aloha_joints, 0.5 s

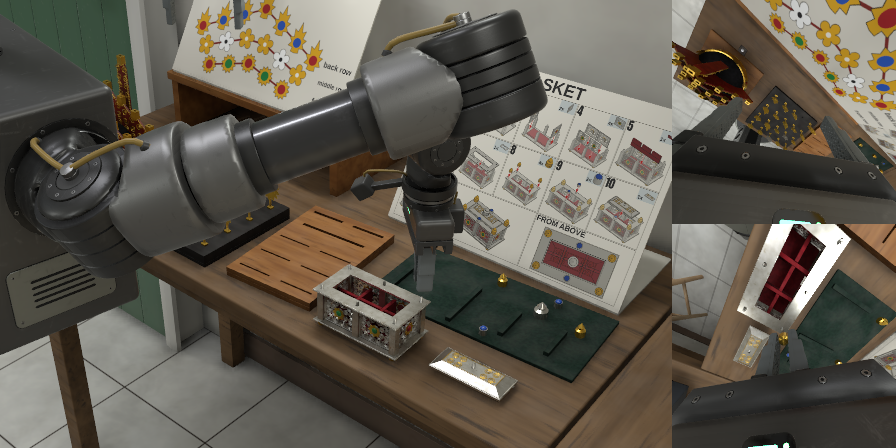R joints 118 37 -127 114 -63 12 -163, 488 -287 101, 1 0 -100, 56 83 1, 13. L joints 143 27 -143 96 -62 43 -173, 535 318 287, 0 0 -100, 64 -77 0, 110. Torso joints 621. Base. Camera -223 -975 788, 54 66 -52, 78 -63 1
[2.498, 0.463, -2.498, 1.668, -1.087, 0.757, -3.013, 1.00, 2.063, 0.640, -2.222, 1.994, -1.101, 0.215, -2.844, 0.12, 0.621, 0.000, 0.000, 0.000]

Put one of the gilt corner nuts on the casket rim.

[2.498, 0.462, -2.498, 1.668, -1.088, 0.757, -3.013, 1.00, 2.054, 0.641, -2.224, 1.993, -1.098, 0.207, -2.852, 0.00, 0.621, 0.000, 0.000, 0.000]
